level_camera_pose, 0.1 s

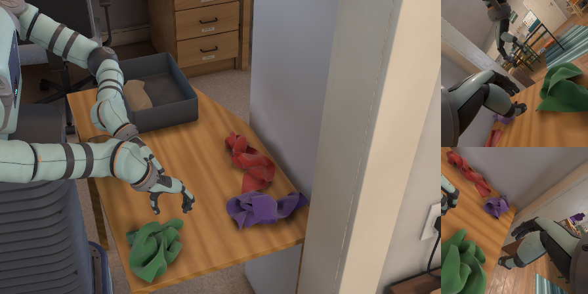R -113 905 897, 0 100 1, 98 0 21, 50, tips 13 8 105, 18 70 105, 4 71 105. L -174 945 1036, 31 91 -28, -67 42 61, 27, tips 13 -21 104, 18 -59 105, 3 -62 105. Base. Camera 1877, 0 63 78, 100 0 0
R472726474500600501598500521050t500500500i500500500m500500500 L456736509531591472433542561027t500500500i500500500m500500500 B500500500

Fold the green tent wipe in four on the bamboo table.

L456739504535588468435547560025t500501500m500501500
